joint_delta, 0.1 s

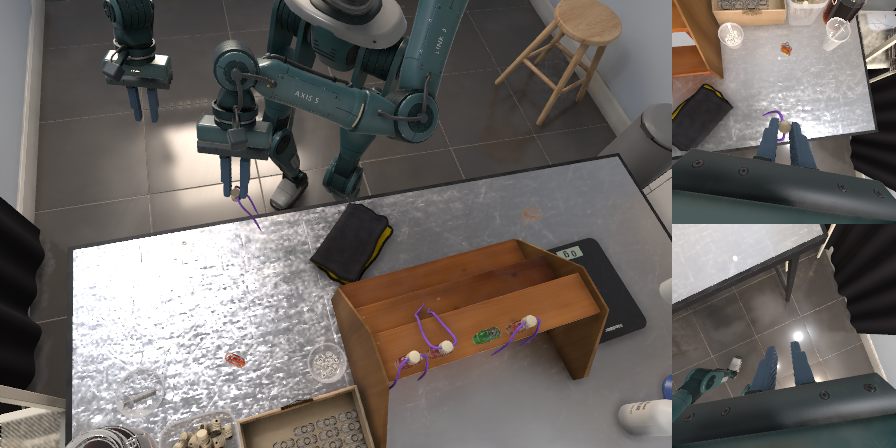R joints 82 48 -109 111 -120 58 40, 458 -176 149, 29 10 -95, 55 -83 8, 20. L joints 48 16 -52 97 20 -107 76, 531 110 220, 42 21 -88, 45 -89 1, 16. Torso joints 469. Camera 817 407 883, -43 -16 -89, -51 85 10

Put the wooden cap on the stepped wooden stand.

L530550548533533422532484
